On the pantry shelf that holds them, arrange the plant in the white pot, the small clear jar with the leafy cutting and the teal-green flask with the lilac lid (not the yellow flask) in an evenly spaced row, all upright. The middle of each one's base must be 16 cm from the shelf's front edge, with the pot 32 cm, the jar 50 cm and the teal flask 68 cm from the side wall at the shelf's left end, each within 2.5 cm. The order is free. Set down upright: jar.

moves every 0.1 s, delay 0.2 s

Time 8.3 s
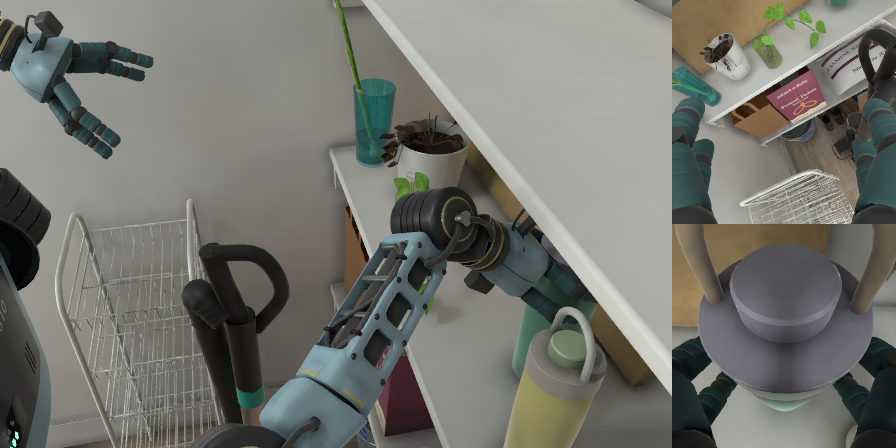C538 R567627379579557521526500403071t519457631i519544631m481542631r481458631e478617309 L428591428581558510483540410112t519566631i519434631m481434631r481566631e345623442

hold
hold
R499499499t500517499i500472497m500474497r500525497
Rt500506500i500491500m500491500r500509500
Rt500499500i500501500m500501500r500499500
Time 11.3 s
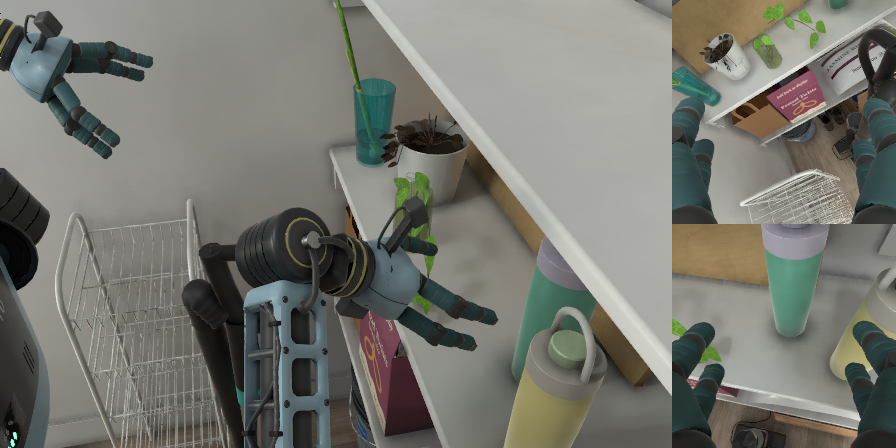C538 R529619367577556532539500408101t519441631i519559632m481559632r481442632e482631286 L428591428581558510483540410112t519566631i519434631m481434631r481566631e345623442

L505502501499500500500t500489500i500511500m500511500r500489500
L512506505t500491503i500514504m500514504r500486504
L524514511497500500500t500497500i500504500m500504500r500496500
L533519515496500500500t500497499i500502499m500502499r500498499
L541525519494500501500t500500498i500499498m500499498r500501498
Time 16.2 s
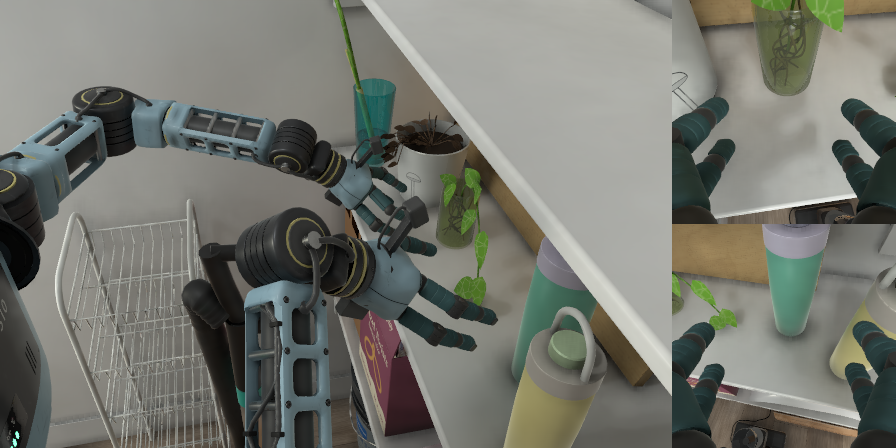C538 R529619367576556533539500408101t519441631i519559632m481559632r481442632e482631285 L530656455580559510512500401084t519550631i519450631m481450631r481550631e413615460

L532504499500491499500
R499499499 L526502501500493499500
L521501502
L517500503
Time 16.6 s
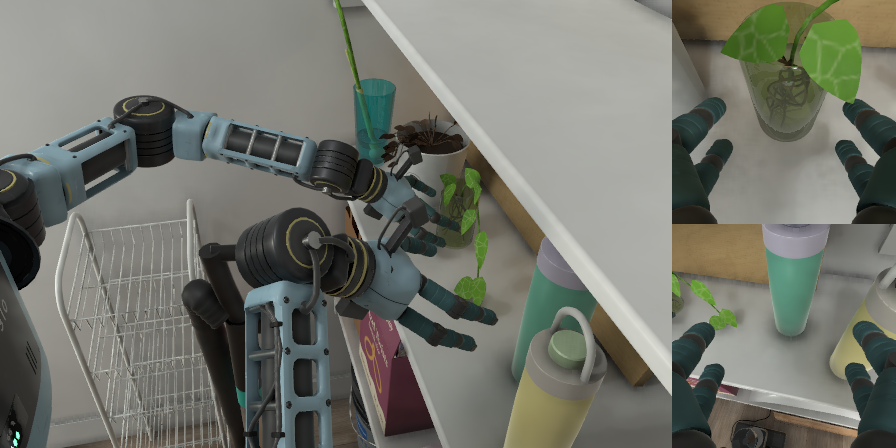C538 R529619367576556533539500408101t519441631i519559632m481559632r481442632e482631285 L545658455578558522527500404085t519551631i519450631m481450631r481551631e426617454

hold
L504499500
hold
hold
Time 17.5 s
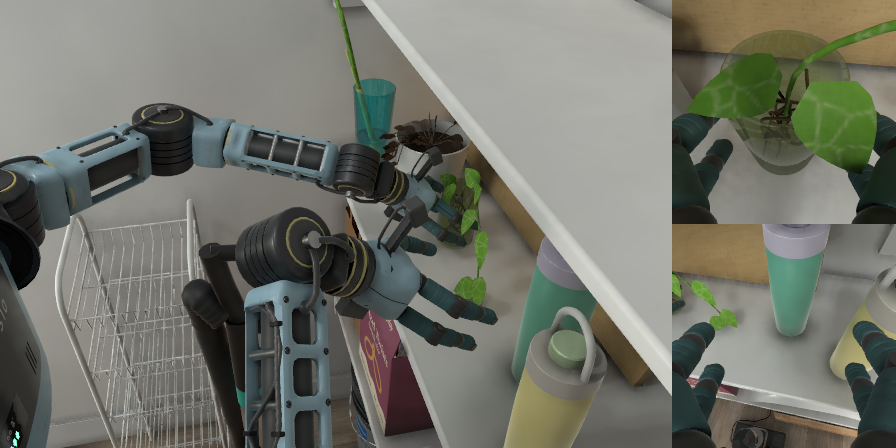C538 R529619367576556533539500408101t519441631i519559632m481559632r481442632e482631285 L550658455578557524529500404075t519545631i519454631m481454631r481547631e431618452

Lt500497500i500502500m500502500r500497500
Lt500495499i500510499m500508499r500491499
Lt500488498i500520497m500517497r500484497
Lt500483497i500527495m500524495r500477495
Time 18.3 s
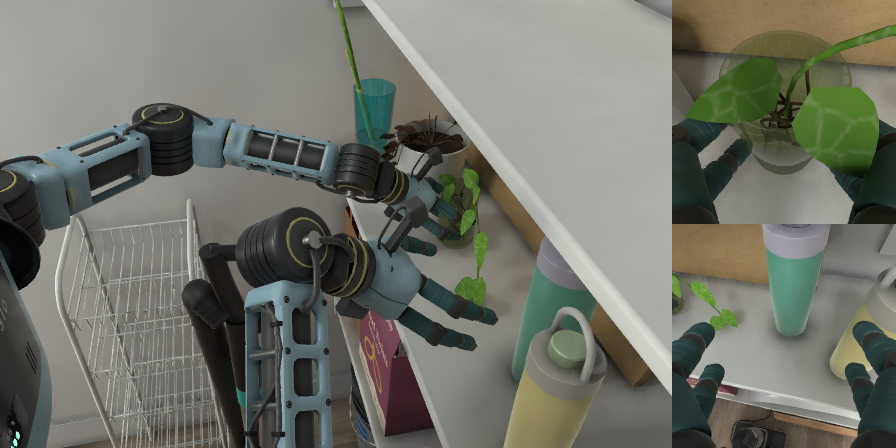C538 R529619367576556533539500408101t519441631i519559632m481559632r481442632e482631285 L550657455578558524529500404058t519537631i519463631m481466631r481534631e431617451

L506485471500506500500
L509490460500509501500
L511495452500512501500
L512497449500513501500
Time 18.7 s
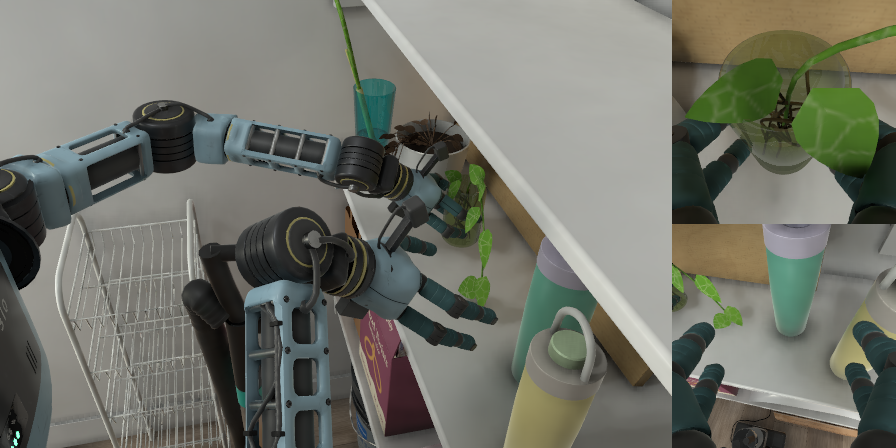C538 R529619367576556533539500408101t519441631i519559632m481559632r481442632e482631285 L552653447579558519523500403058t519537631i519463631m481466631r481534631e433616450

L511499450500512500500
L510500454500511500500
L507503464500508500500
L504506475499506501500
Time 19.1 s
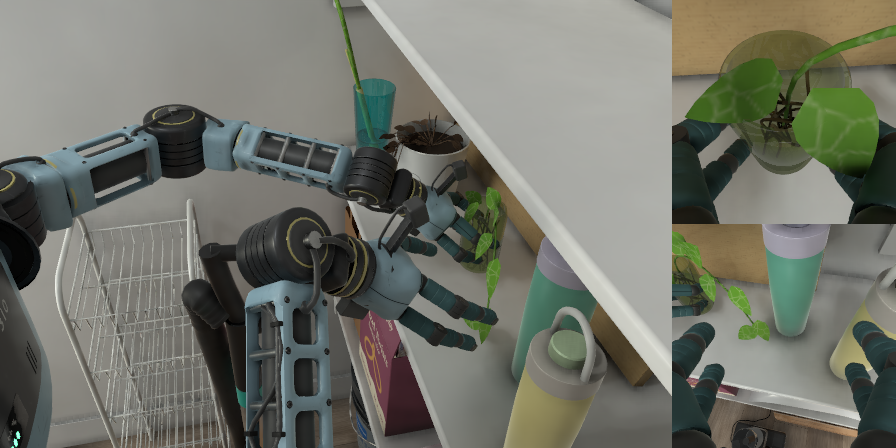C538 R529619367576556533539500408101t519441631i519559632m481559632r481442632e482631286 L556653430581559507509500400058t519537631i519463631m481466631r481534631e438616446

L502507485
hold
hold
hold
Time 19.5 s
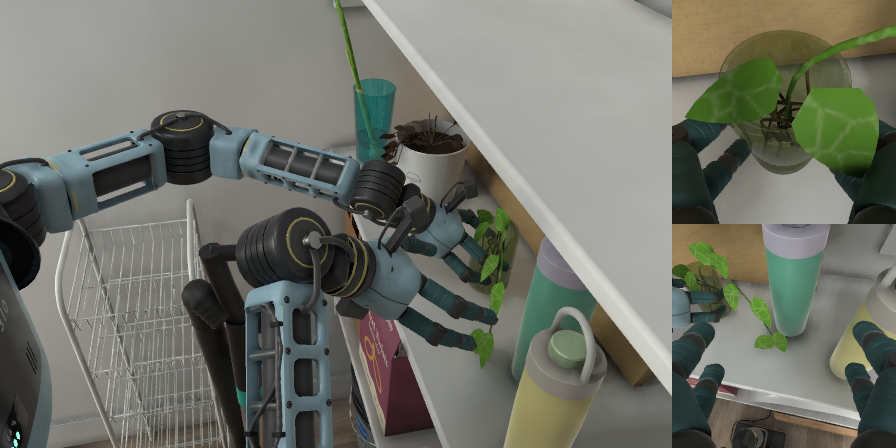C538 R529619367576556533539500408101t519441631i519559632m481559632r481442632e482631286 L558655423580560503504500400058t519537631i519463631m481466631r481534631e440617444

hold
L498502499
L498505499
L499507499
L499506499
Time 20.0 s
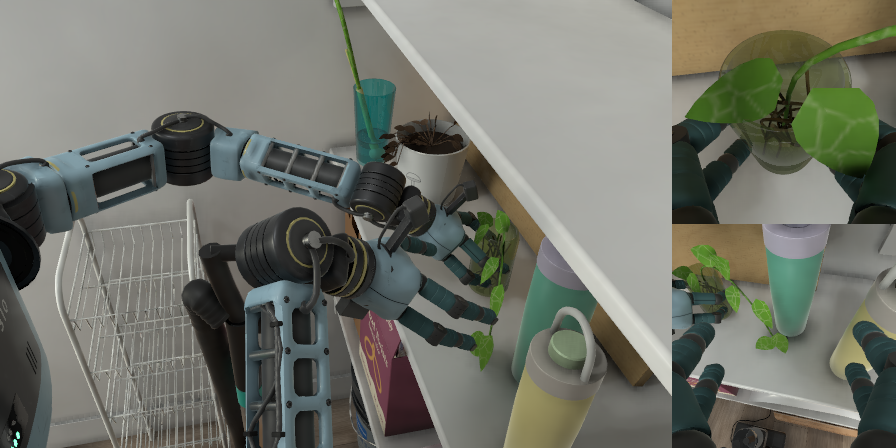C538 R529619367576556533539500408101t519441631i519559632m481559632r481442632e482631286 L558657423580560503504500400058t519537631i519463631m481466631r481534631e440618444

L499504498
hold
hold
hold
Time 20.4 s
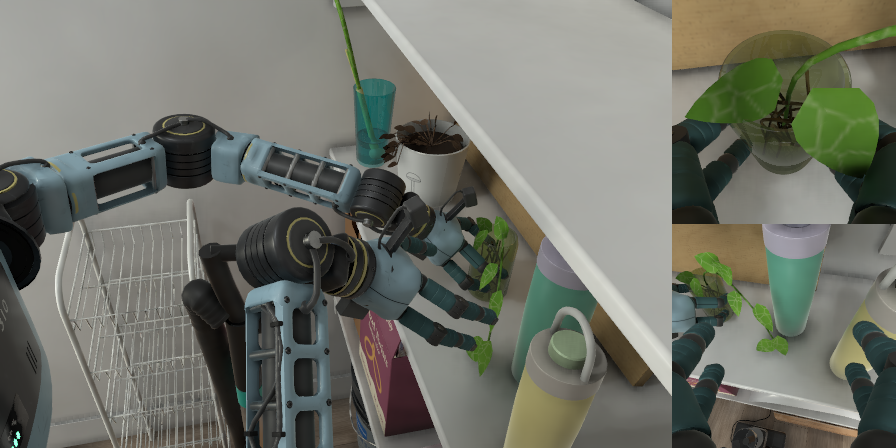C538 R529619367576556533539500408101t519441631i519559632m481559632r481442632e482631286 L558658423580559503504500400058t519537631i519463631m481466631r481534631e440619444

Lt500488499i500521497m500517498r500484498
Lt500506502i500501502m500497502r500504502
Lt500534497i500470498m500466498r500534498
Lt500551486i500452489m500450490r500550489
Li500450483m500447482r500554480
Lt500527485i500466483m500465482
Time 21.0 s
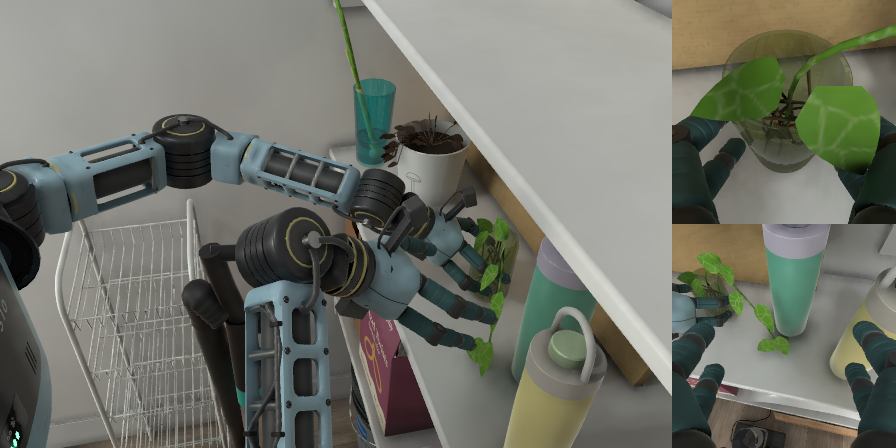C538 R529619367576556533539500408101t519441631i519559632m481559632r481442632e482631286 L558658423580559503504500400108t519566630i519442632m481442632r481558632e440618444

Lt500513490i500481486m500482486
hold
Lt500503497i500495496
L495498499t500491506i500506504m500510506r500490507e497497502
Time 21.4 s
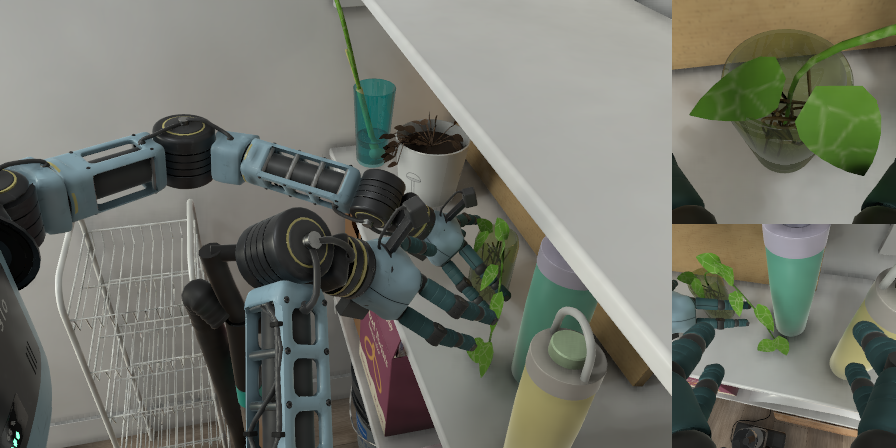C538 R529619367576556533539500408101t519441631i519559632m481559632r481442632e482631286 L558658423580560503504500400112t519594613i519408615m481407614r481594614e440619444

L488497499t500493505i500506504r500489507e494496506
L476494501501500499500t500494504i500510507r500493505
L463492504t500495503i500505503m500503501r500496502
L452489510500500498500t500498501i500502501
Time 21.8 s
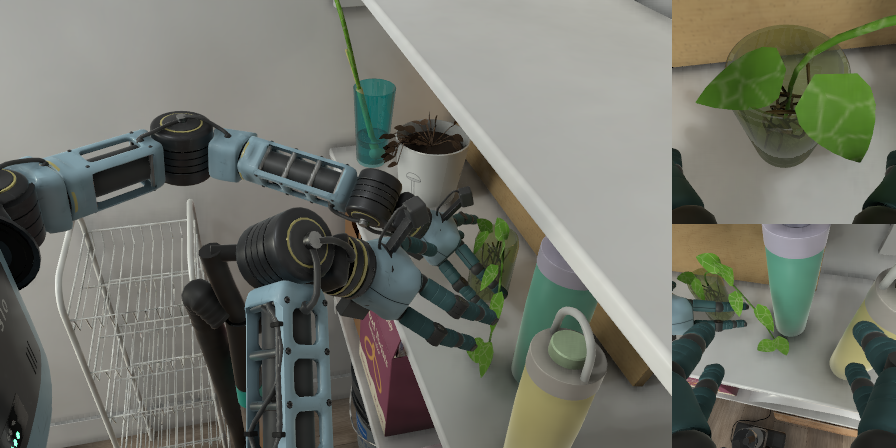C538 R529619367576556533539500408101t519441631i519559632m481559632r481442632e482631285 L553657424581559503504500400112t519586619i519414619m481416620r481585619e438617447

L445487517500500497500t500493504i500508504m500507504r500491505
L443485523500501496500t500498502i500503502m500504503r500497502
L444484528500501496500t500499500i500501500m500500499r500500499
L446484533500501495500t500502499m500497498r500503498
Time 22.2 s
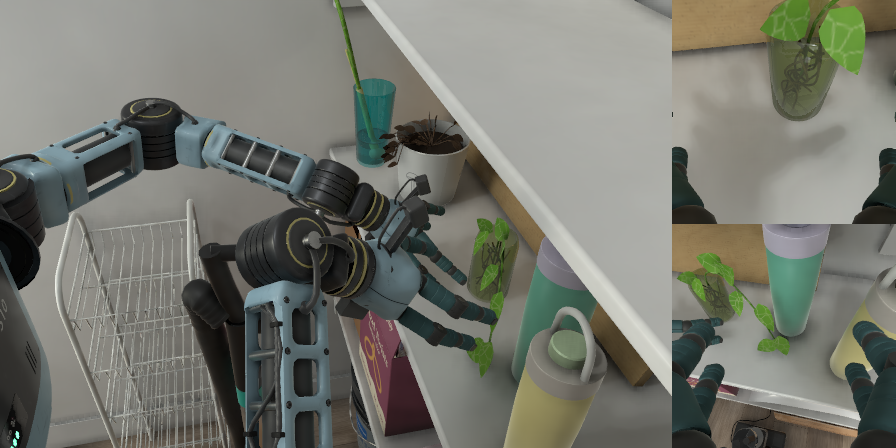C538 R529619367576556533540500408101t519441631i519559632m481559632r481442632e482631285 L537653429583556503504500400112t519581622i519419622m481420622r481580622e421616457

L449485537500500494500
L452487541501500493500
L456490546501500492500
L463495551501501490500
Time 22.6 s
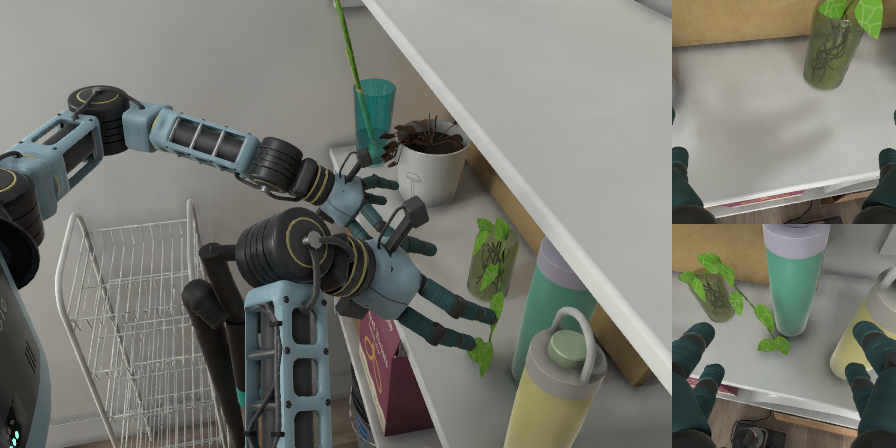C538 R529619367576556533540500408101t519441631i519559632m481559632r481442632e482631285 L519648442587550503503500400112t519583621i519418621m481417620r481583620e399614463

L471501556500501488500
L481506553500500488500
L490508544500500490500
L496509533501500492500
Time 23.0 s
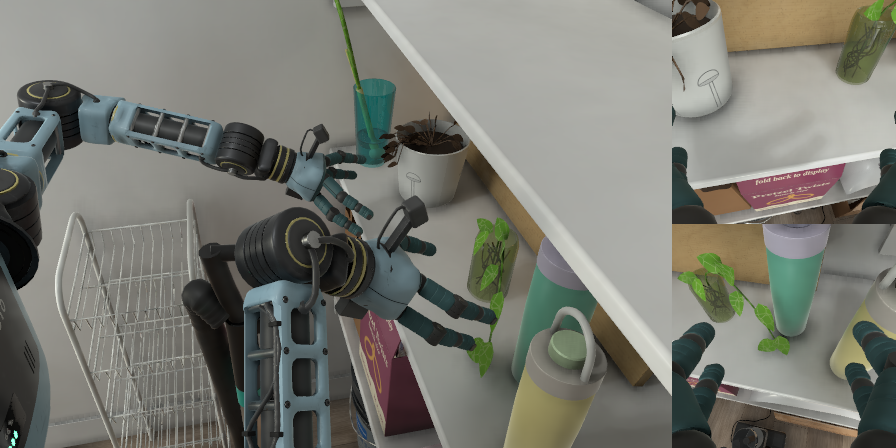C538 R529619367576556533540500408101t519441631i519559632m481559632r481442632e482631285 L509648463593537502502500400112t519583621i519418621m481417620r481583620e383613462

L499508528501499493500
L500508528501499493500
L503512533501500491500
L506516538501500490500
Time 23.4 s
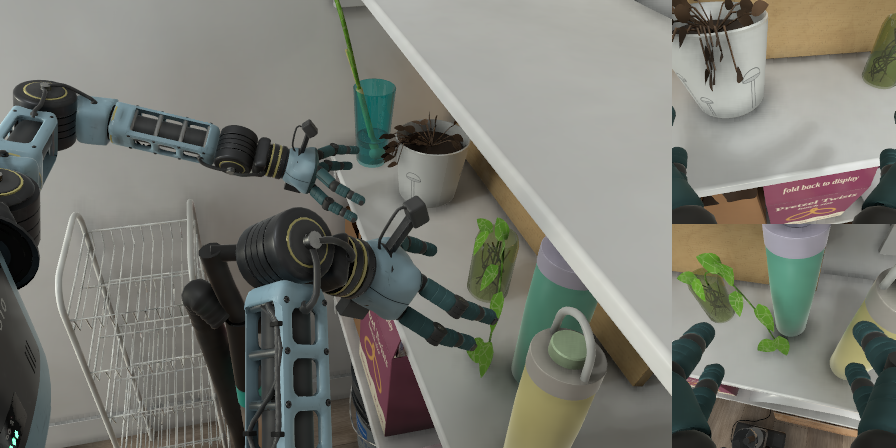C538 R529619367576556533539500408101t519441631i519559632m481559632r481442632e482631285 L509651472596529502503500400112t519583621i519418621m481417620r481583620e383613462

L507516534500500491500
L506512526500500493500
L503506514
hold
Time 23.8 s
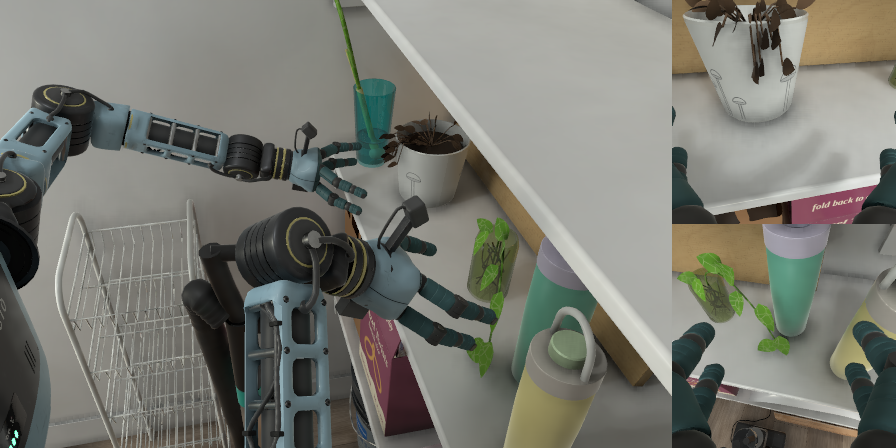C538 R529619367576556533539500408101t519441631i519559632m481559632r481442632e482631285 L511656484598519502502500400112t519583621i519418621m481417620r481583620e389616463

hold
hold
hold
L505501501t500497501i500502501m500503502r500497502
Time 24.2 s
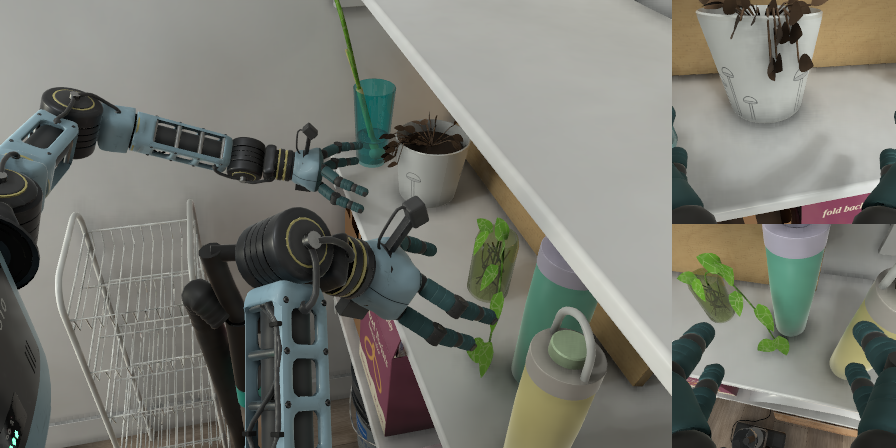C538 R529619367576556533539500408101t519441631i519559632m481559632r481442632e482631285 L512657486598518502502500400112t519583621i519418621m481417620r481583620e390616463

L512502503t500498501i500507504m500506504r500494504
L522504507t500498501i500501501m500503501r500497501
L530505510t500496502i500508504m500507504r500493504
L537507512t500499500i500498499m500499499r500501499
L540507511
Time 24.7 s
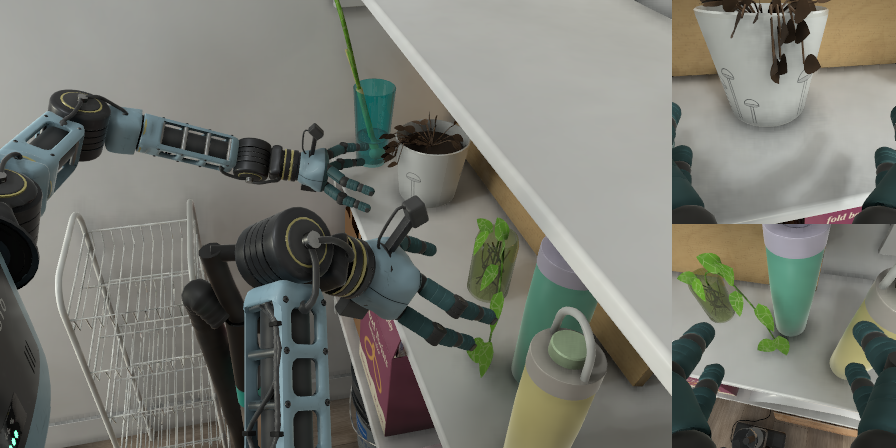C538 R529619367576556533539500408101t519441631i519559632m481559632r481442632e482631285 L517658488598517502502500400112t519581622i519421623m481421623r481579623e398619462

L538505509
L533503506t500501500
L527501504
L522500502
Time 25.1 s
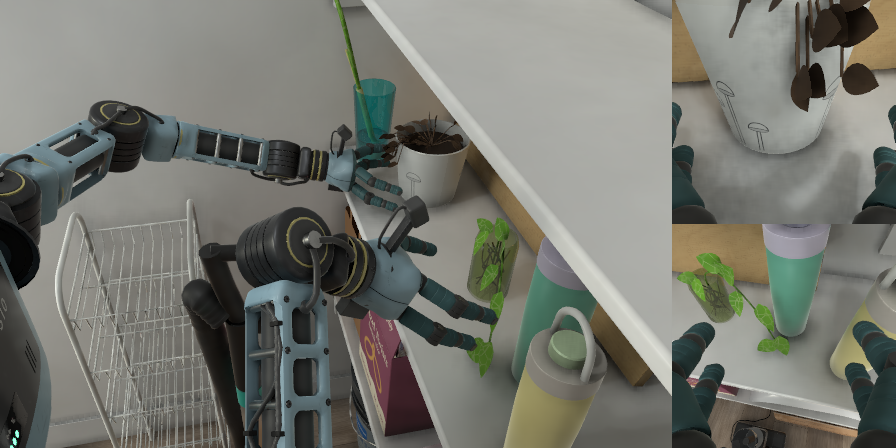C538 R529619367576556533539500408101t519441631i519559632m481559632r481442632e482631285 L531661492598518501501500400112t519580622i519420622m481420622r481580622e414622459

L518500501
L515500500
L510499499
hold
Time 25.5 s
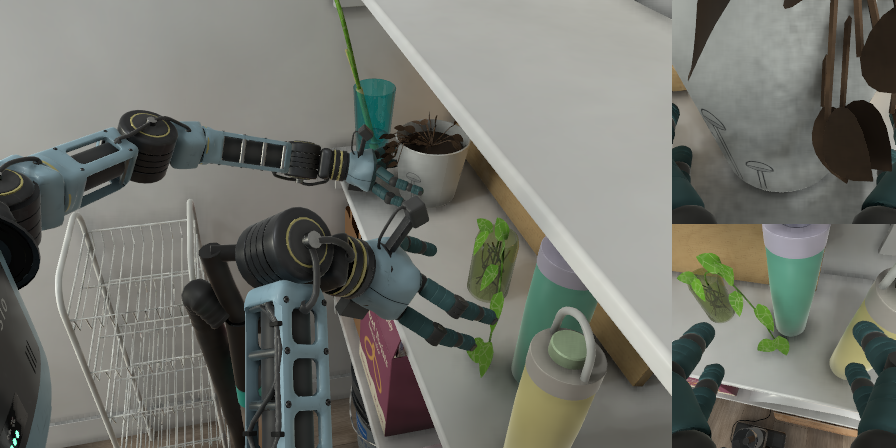C538 R529619367576556533539500408101t519441631i519559632m481559632r481442632e482631285 L539662493598518502502500400112t519581622i519420622m481420622r481580622e424624455

L500498499
hold
hold
Lt500493504i500505504m500505504r500495504
L499499498t500487508i500512508m500511508r500489508
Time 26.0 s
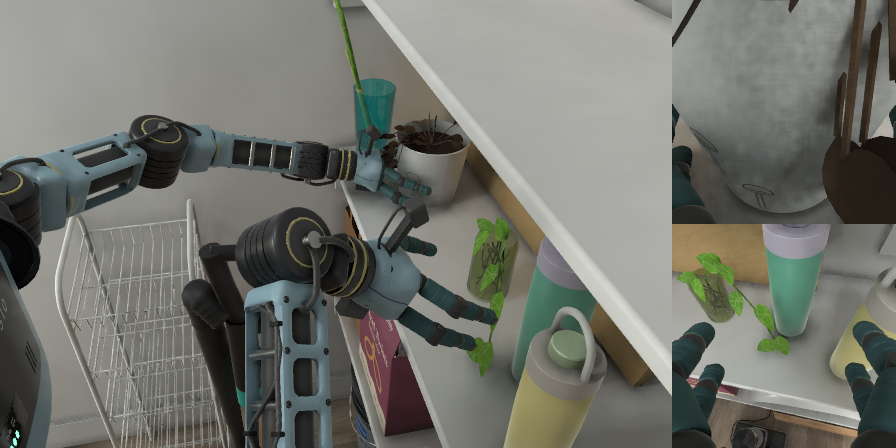C538 R529619367576556533539500408101t519441631i519559632m481559632r481442632e482631285 L541662493598518502502500400112t519581622i519420622m481420622r481580622e425625454

hold
Lt500490505i500513506m500512506r500488506
Lt500490502i500513503m500514503r500486503
Lt500496502i500509504m500510504r500490504
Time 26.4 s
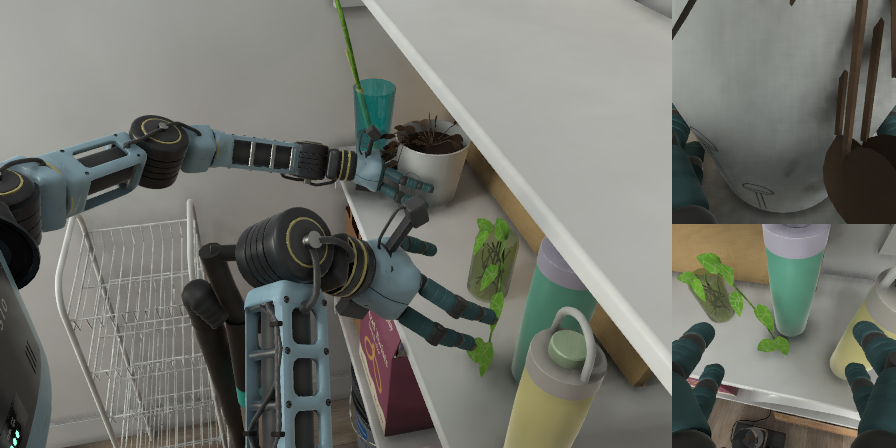C538 R529619367576556533539500408101t519441631i519559632m481559632r481442632e482631285 L541662493598518502502500400112t519569629i519430629m481430629r481570629e425625454

Lt500483505i500529507m500528506r500472506
Lt500469506i500550505m500546503r500454503
L499497498t500464505i500556502m500551500r500448499
L500492497m500550499
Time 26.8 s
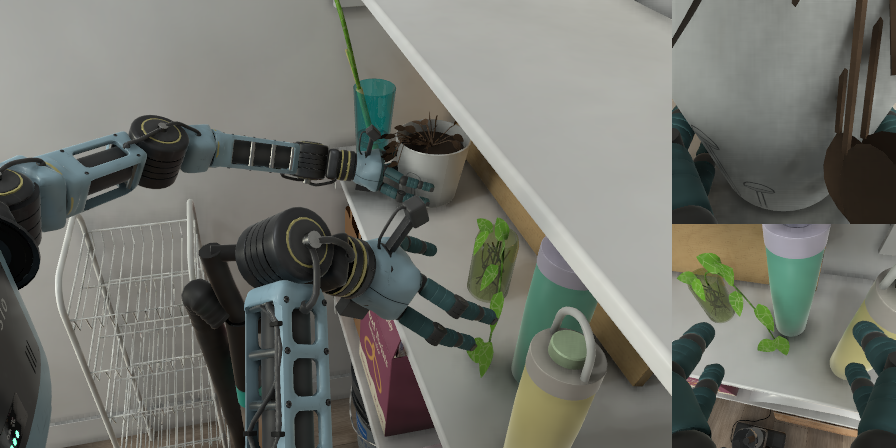C538 R529619367576556533539500408101t519441631i519559632m481559632r481442632e482631285 L541662493598518502502500400112t519565630i519434631m481441633r481559633e425625454

L500486494i500556501
L502481485500502499500m500551499e496487504
L503480475501504499500
L505483462501506499500
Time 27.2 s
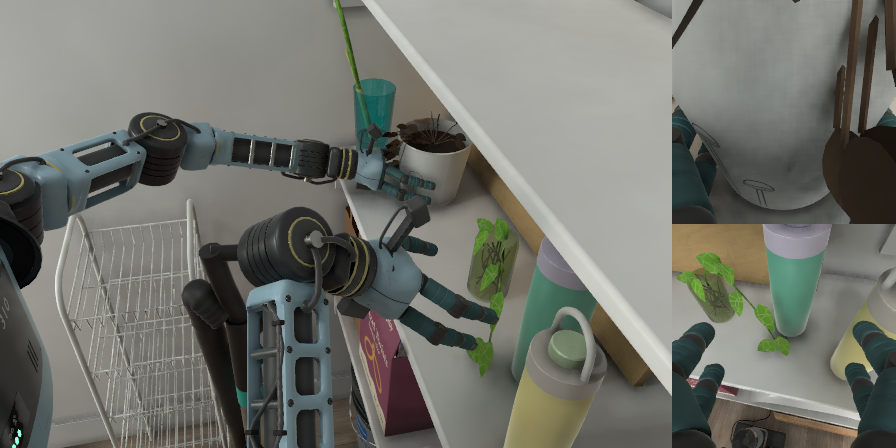C538 R529620367576556533539500408101t519441631i519559632m481559632r481442632e482631285 L542660492598518502502500400112t518564630i519434631m481440633r481558633e424622455

L508489453500508499500
L510495450500509499500
L510499454500508499500
L507503465500506499500
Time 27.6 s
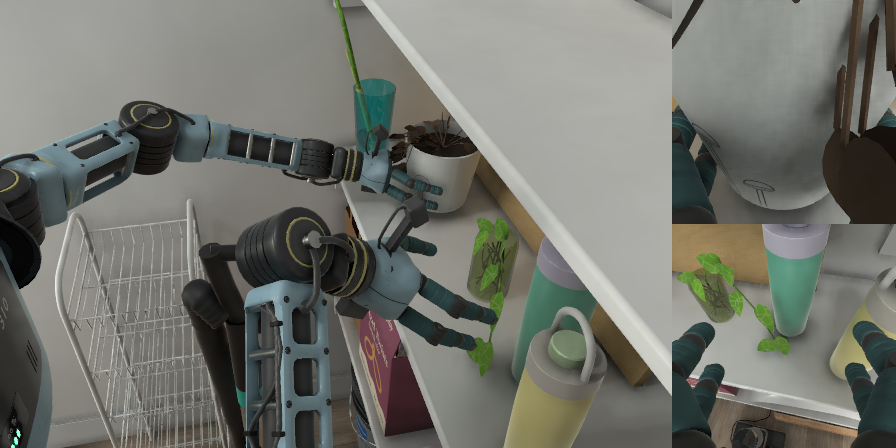C538 R529619367576556533539500408101t519441631i519559632m481559632r481442632e482631285 L544656477598518494493500400112t518564630i519434631m481441633r481558633e422620456

L503506477500504500500
L500504488
hold
L498498497
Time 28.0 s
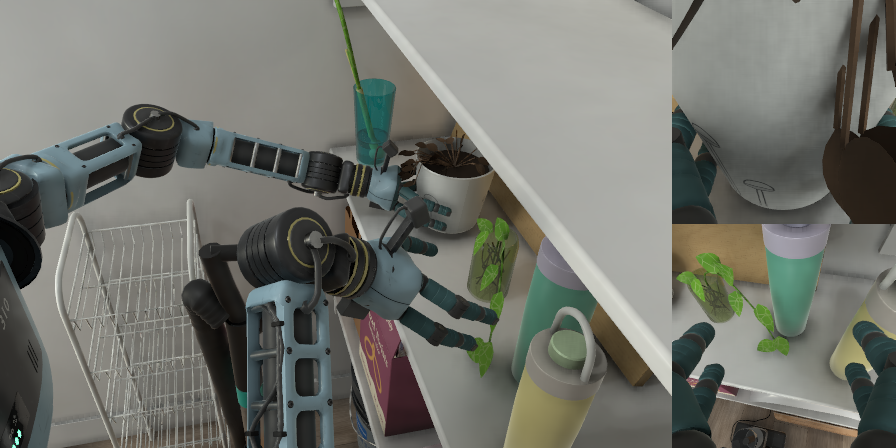C538 R529619367576556533539500408101t519441631i519559632m481559632r481442632e482631285 L547659468598518488488500401112t518564630i519434631m481441633r481558633e423621456

L498497497500500499500
hold
hold
L498500499500500499500
